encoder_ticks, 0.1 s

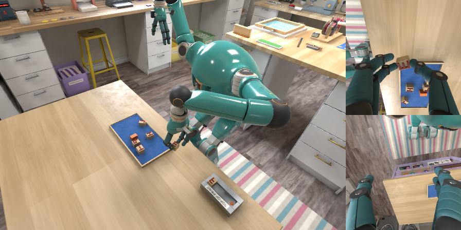R joints 49 144 28 109 -25 103 138, 292 -230 303, 0 0 -100, 0 100 0, 126, tips 0 -75 146, 12 74 147, -12 74 147. L joints 128 88 -81 105 -74 93 51, 511 293 82, 1 -1 -100, 100 8 1, 29, tips 0 22 146, 12 -28 147, -12 -19 147. Torso joints 299. Base. Camera 807 711 686, -41 -63 -66, -85 53 3
2611,3690,2364,3291,1768,3219,3616,126,0,-75,146,12,74,147,-12,74,147,3502,3048,1129,3243,1210,3102,2623,29,0,22,146,12,-28,147,-12,-19,147,299,0,0,2048

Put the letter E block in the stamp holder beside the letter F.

2609,3690,2364,3293,1768,3218,3616,126,0,-75,146,12,74,147,-12,74,147,3473,3130,1133,3219,1208,3118,2463,14,0,16,145,12,-28,147,-12,-9,144,300,0,0,2048
